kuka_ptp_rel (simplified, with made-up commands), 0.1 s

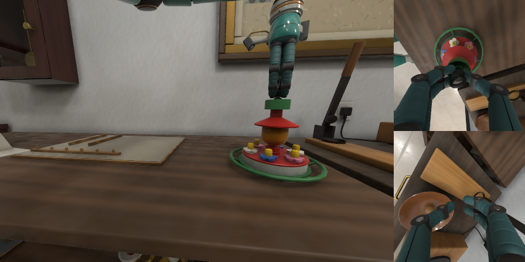R joints 131 66 -100 63 -56 68 134, 694 -243 160, 25 31 -92, 37 85 39, 15, tips 0 -17 145, 12 16 147, -12 16 147. L joints 137 48 -88 82 -66 91 64, 540 51 183, -1 -1 -100, 100 2 -1, 14, tips 0 16 144, 12 -15 145, -12 -15 146. Torso joints 366. Base. Head 31 10. Camera 172 49 145, 84 51 -17, 52 -85 0

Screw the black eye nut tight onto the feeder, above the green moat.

R: PTP_REL {A1 0.01, A2 0.05, A3 0.00, A4 0.06, A5 -0.01, A6 -0.01, A7 0.01}
R: GRIP(15.3)
L: PTP_REL {A1 -0.94, A2 -0.29, A3 1.60, A4 -0.19, A5 -1.05, A6 1.08, A7 -12.26}
L: GRIP(0.2)
L: SET_thumb({thumb_x 0.0, thumb_y 1.3, thumb_z 0.9})
L: SET_index({index_x 0.0, index_y 0.0, index_z 1.0})
L: SET_middle({middle_x 0.0, middle_y -1.1, middle_z 0.0})
